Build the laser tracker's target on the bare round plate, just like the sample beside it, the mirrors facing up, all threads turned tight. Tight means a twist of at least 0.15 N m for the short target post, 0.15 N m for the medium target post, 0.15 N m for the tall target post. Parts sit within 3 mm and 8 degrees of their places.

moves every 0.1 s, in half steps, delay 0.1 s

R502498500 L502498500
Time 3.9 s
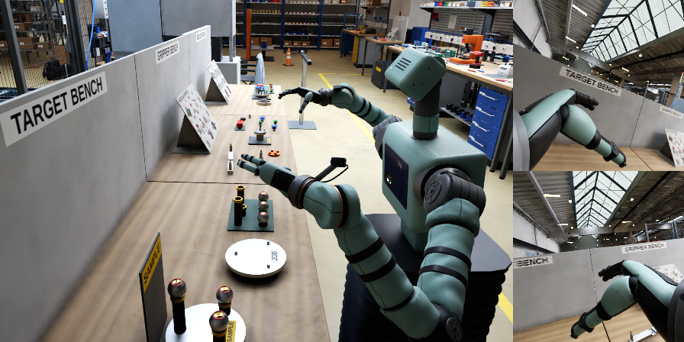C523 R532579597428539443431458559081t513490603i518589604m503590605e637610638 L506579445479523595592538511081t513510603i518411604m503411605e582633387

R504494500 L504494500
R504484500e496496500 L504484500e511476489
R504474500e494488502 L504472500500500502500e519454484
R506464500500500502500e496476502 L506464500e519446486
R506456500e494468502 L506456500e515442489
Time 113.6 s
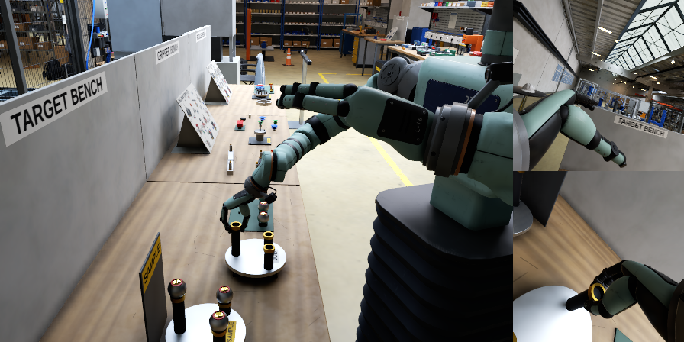C523 R488639481501600498402501519018t512522604i520553605m505552605e549588545 L518525356454523586585538536081t513510603i518411604m503411605e619565318

R501496502504616500500
R501494502504612503500t502511498i499494499m500495498e534574335
R503494501505590502500t501504500i500499500m500499500e536550343
R504496500504556500500t501501500i500502500m500501500e525522383
R503496501504504500500t501500500i500502500m500502500
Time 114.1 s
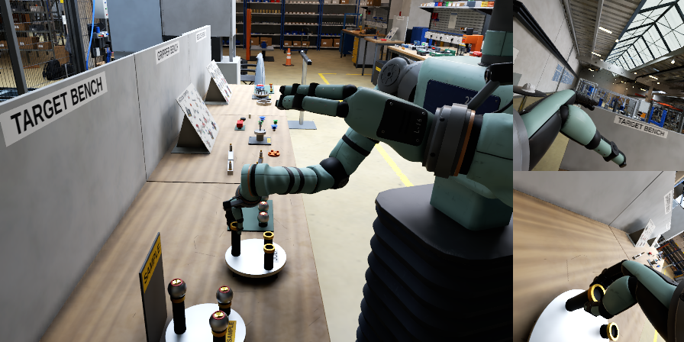C523 R488639482500600498456502590019t511520605i520552605m505552605e556608507 L518525356454523586585538536081t513510603i518411604m503411605e619565318

R501496502503456501500t501498500i500502500m500502500
R500496504501416502500t501497500i500502500
R502498503501392502500t501494500i500506500m500507500
R504498503500384500500t500496500i500506500m500507499
R504496503499382498500t500499500i500505500m500506499
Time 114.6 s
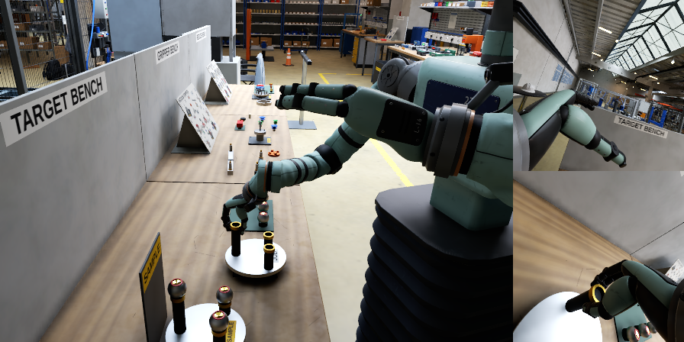C523 R488639481499600500414499551029t513517605i520557605m505558606e555604524 L518525356454523586585538536081t513510603i518411604m503411605e619565318

R503496501499380498500
R502496499499380498500e480404591
R502496499497380499500
R503494501496382497500
R501492502497394499500
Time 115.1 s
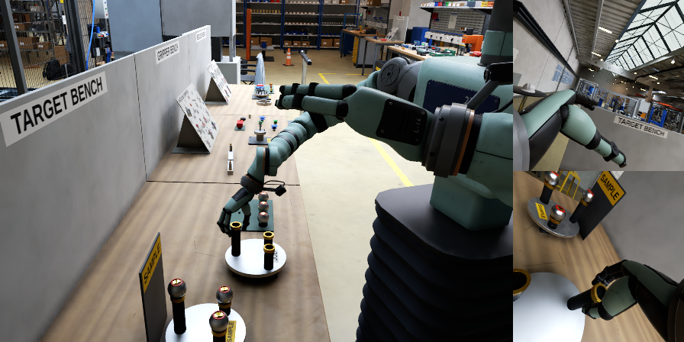C523 R489639481501600502418502443033t512516605i520561605m505562605e549580552 L518525356454523586585538536081t513510603i518411604m503411605e619565318

R497492504498404501500
R497494504498400501500
R500494500497388499500
R503494496496382497500
R504494495497380499500
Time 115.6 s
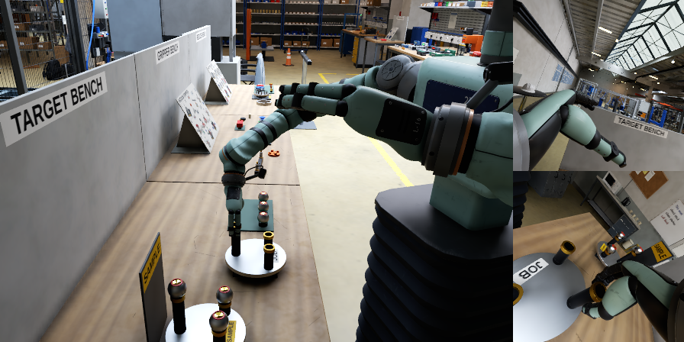C523 R488639482500600501503501400033t513517605i520561605m505562605e539570549 L518525356454523586585538536081t513510603i518411604m503411605e619565318

R504494495497380499500
R503496498500380500500
R503496498500380500500
R504494500502380499500
R503494501503380501500
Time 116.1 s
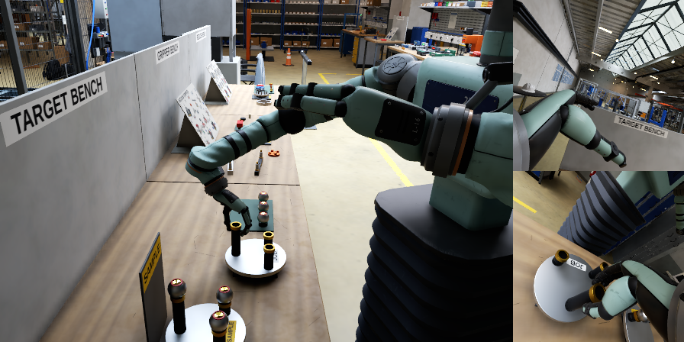C523 R489639481500600499591499459033t513517605i520561605m505562605e527573524 L518525356454523586585537536081t513510603i518411604m503411605e619565318

R503496501501380502500
R504496503501380502500e489490456
R502496503503380501500t500503500i500499500
R499496503503396501500t500507500i500495500m500496500
R501496502501420502500
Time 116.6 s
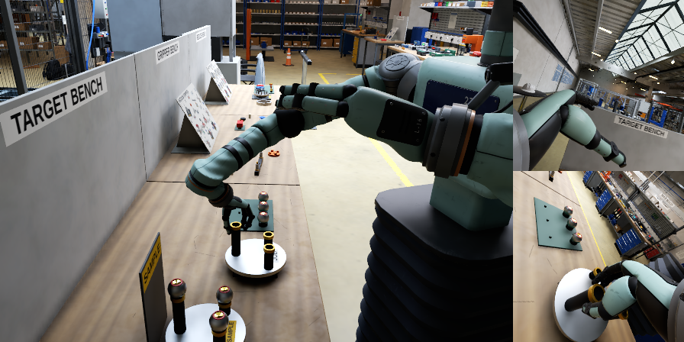C523 R489639481500600500577500564031t513518605i520561605m505562605e523571510 L518525356454523586585538536081t513510603i518411604m503411605e619565318

R503496501500452500500t500506500i500495500m500496500
R501498502500480500500t500500499i499495500m500496500
Rt500500499i500495500m500496500
Ri500495500m500496500
Ri500499500m500496500
Rm500496500
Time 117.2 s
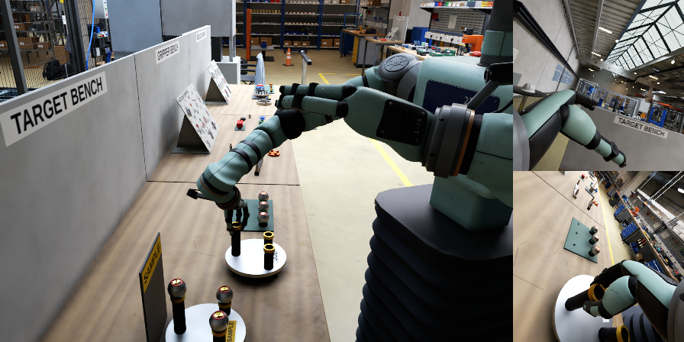C523 R489639481500600500554500584022t513520604i520554606m505556605e524572511 L518525356454523586585538536081t513510603i518411604m503411605e619565318

R503496501500506500500i499501499m500496500
R503496501500528500500t500503500i499496499m500499500
R503498501500554500500t501510498i499493498m500497498
R503498501500584500500t501513497i499492498m500496497
R502496499500606500500m500495497
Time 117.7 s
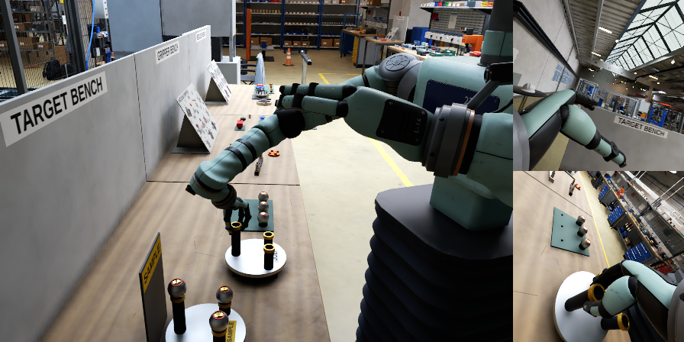C523 R489639481500600500571500570020t512520604i520553605m505553605e523571510 L518525356454523586585538536081t513510603i518411604m503411605e619565318

R500496500500614500500t502514497i499492498m500495498
R501496502498616501500t503514497m500494498
R501496502498616501500t503515496i498490497
R501498502500616500500
R501498502500616500500m499493497
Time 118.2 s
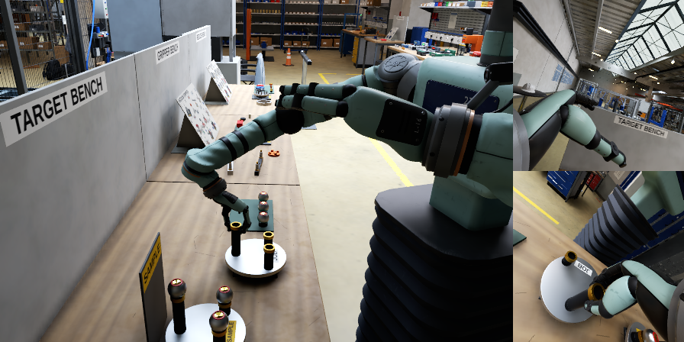C523 R489639481500600501592500460018t512522604i521552606m506552605e524571518 L518525356454523586585538536081t513510603i518411604m503411605e619565318

R501496502498616501500
R502498504499616503500e552496602
R500498504499616503500
R500498504499616503500
R500498504499614503500
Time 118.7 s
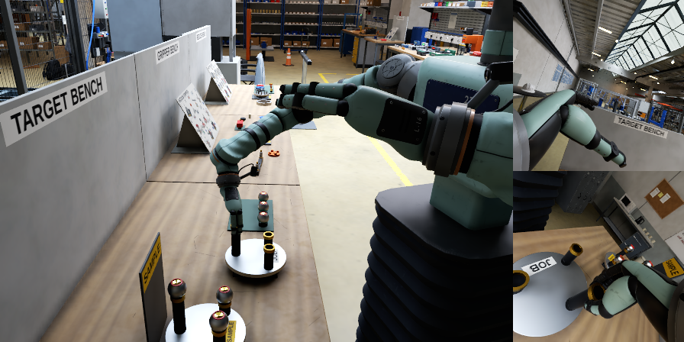C523 R488639481501600502503502400018t513522604i521553606m505552604e536570544 L518525356454523586585538536081t513510603i518411604m503411605e619565318

R502498504499600503500
R505498502498586501500e530514525
R504498500498586501500e548566512
R504498503501598502500
R504496503502608503500
